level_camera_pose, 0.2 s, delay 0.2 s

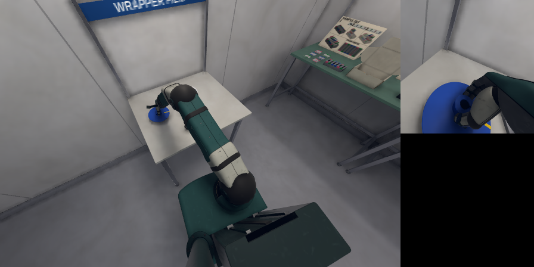R -313 738 686, -26 96 -6, -26 -1 97, 39, tips 15 19 124, 21 73 126, 4 73 125. Base. Camera 782, 0 83 55, 100 0 0
R422685421474596494474499597039t500500500i500500500m500500500 B500500500

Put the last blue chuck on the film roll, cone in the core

R422685421440580505508500600024t502514498i499491498m500495499
